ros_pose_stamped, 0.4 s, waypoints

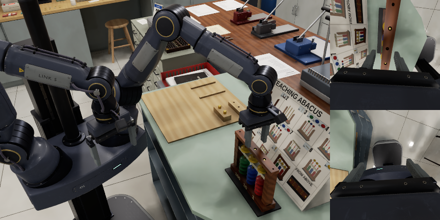R 309 16 1040, 0 0 -100, 0 -100 0, 110. L 504 411 955, 0 0 -100, -35 -94 0, 48. Base. Camera 927 -244 1613, -67 48 -57, 63 77 -9
right_pose: {position: {x: 0.3086, y: 0.0156, z: 1.0395}, orientation: {x: 1.000, y: 0.000, z: -0.001, w: 0.001}}
right_gripper: {position: 0.1100}
left_pose: {position: {x: 0.5039, y: 0.4107, z: 0.9552}, orientation: {x: 0.985, y: -0.175, z: 0.000, w: 0.001}}
left_gripper: {position: 0.0475}
base: {forward: 0.0000, left: 0.0000, turn_left: 0.000}

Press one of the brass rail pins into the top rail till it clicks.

right_pose: {position: {x: 0.3085, y: 0.0158, z: 1.0395}, orientation: {x: 1.000, y: 0.000, z: 0.000, w: 0.000}}
left_pose: {position: {x: 0.4286, y: 0.4918, z: 0.9670}, orientation: {x: 0.989, y: -0.146, z: 0.000, w: 0.002}}
left_gripper: {position: 0.0315}
